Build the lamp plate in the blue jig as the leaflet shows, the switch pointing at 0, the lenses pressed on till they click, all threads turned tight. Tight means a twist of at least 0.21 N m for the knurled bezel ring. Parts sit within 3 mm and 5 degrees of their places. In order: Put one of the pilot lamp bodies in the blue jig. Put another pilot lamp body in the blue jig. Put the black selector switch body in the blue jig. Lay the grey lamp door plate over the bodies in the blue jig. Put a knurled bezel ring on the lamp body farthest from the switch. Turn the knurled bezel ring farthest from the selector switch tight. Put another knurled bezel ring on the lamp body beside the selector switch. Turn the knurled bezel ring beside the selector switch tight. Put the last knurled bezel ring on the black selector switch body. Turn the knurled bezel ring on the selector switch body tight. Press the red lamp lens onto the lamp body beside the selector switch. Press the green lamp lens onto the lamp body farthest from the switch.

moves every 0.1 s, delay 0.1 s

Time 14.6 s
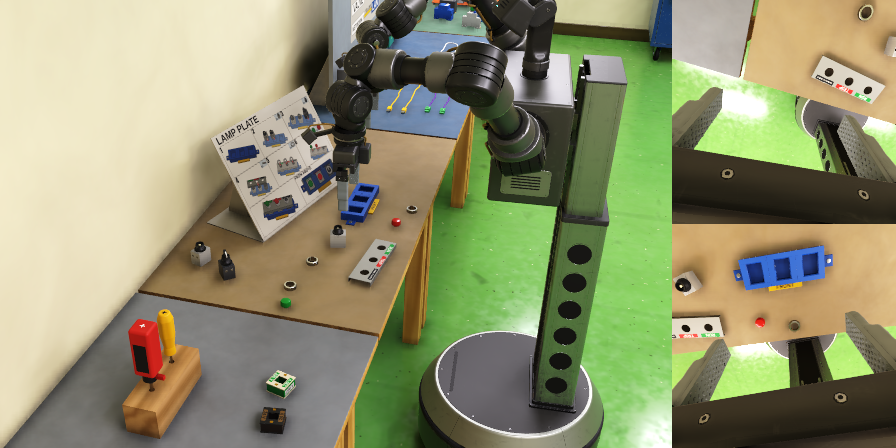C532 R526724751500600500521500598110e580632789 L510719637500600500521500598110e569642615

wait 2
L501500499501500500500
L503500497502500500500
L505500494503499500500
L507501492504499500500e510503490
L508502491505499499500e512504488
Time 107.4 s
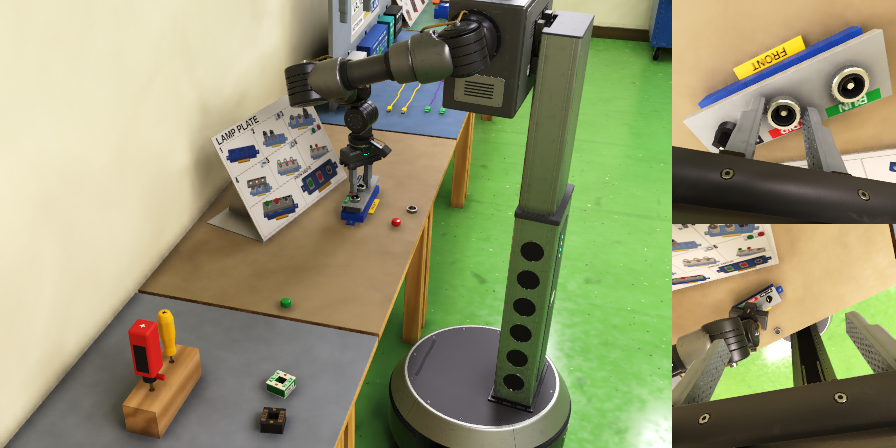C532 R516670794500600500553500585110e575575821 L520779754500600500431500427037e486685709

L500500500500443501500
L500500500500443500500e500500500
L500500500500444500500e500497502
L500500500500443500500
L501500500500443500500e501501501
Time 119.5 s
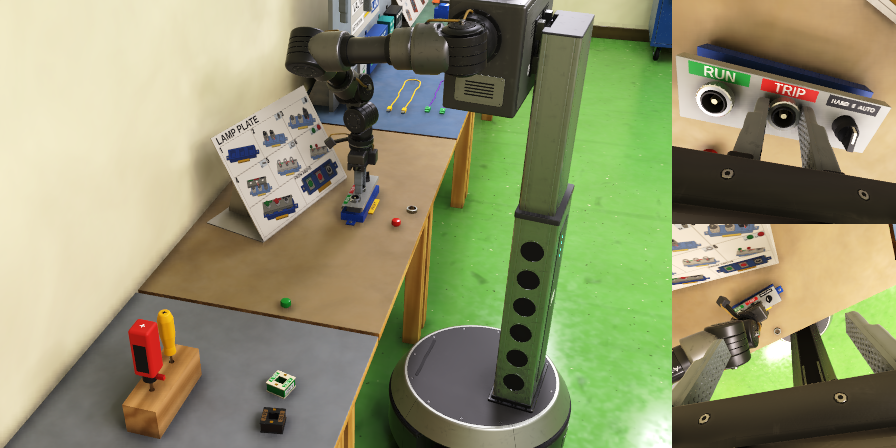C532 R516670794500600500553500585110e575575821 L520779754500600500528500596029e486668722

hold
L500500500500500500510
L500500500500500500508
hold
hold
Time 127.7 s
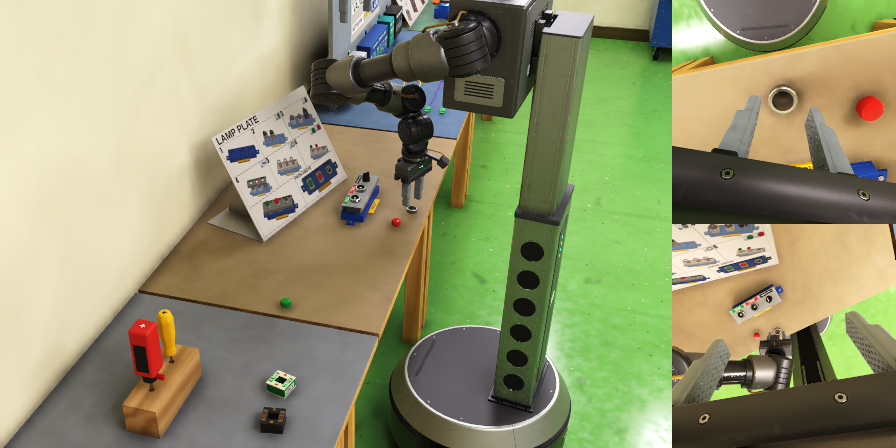C532 R516670794500600500553500585110e575575821 L556785745500600500435500424044e500692733

L501516500
L501517500
L500513500
L501507500
hold
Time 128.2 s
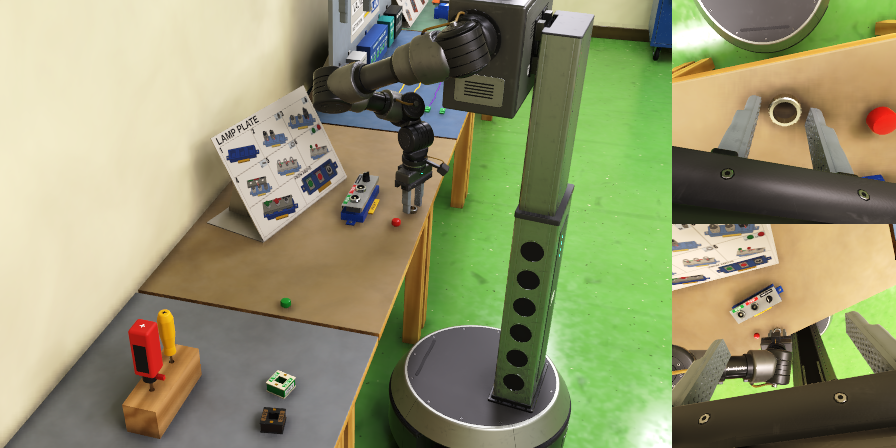C532 R516670794500600500553500585110e575575821 L556791745500600500435500424044e501697731

L500500500
L500500500500500500460
L500500500500500500460
L500500500500500500460
L500500500500500500460
hold
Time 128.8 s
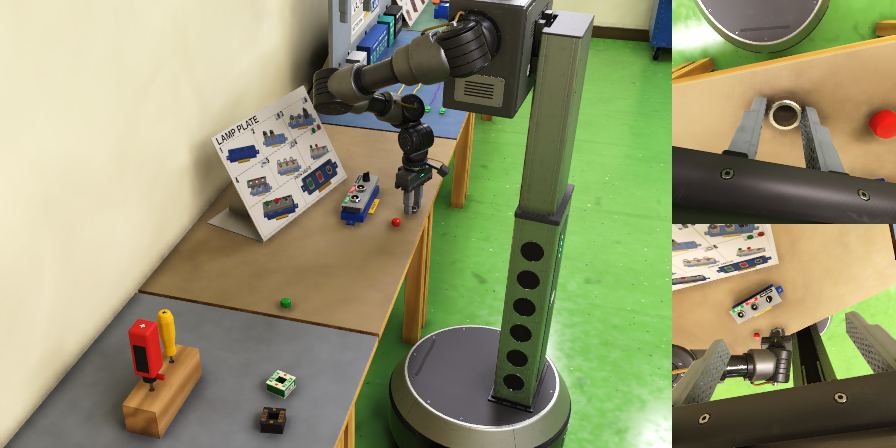C532 R516670794500600500553500585110e575575821 L556791745500600500435500424029e501697731

hold
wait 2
L500489500500499500500
L499476501500497500500
L495461504500489500500
L491452507500478500500
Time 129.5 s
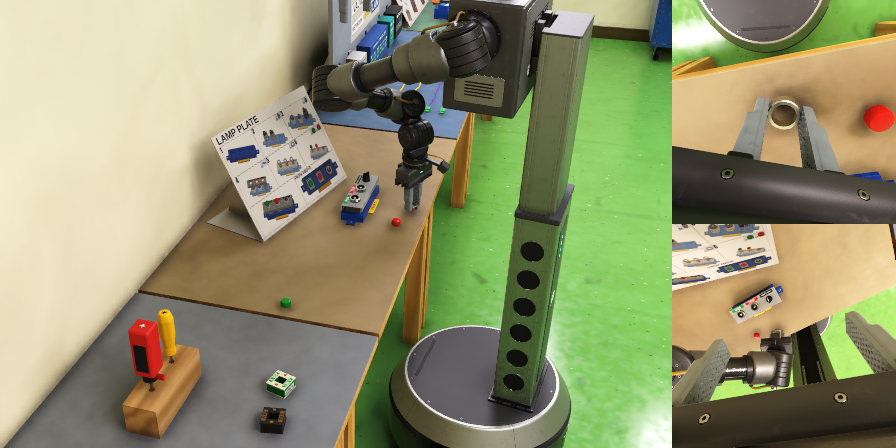C532 R516670794500600500553500585110e575575821 L556785746500600500437500422029e500691733

L486456512500464501500e489456512
L481467515500453501500e490452511
L479480517499448500500e490464502
L479489517500446499500e490480492
L479496517500446500500
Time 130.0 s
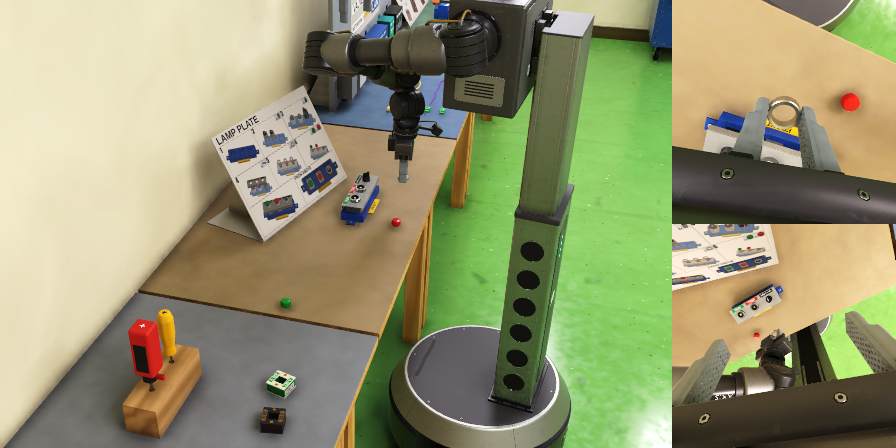C532 R516670794500600500553500585110e575575821 L547768752500600500505500400029e494672735

L478499517500447500500
L478500517500446500500
L479500517501446500500
L479500517501447501500
L479500517500447501500e497500495
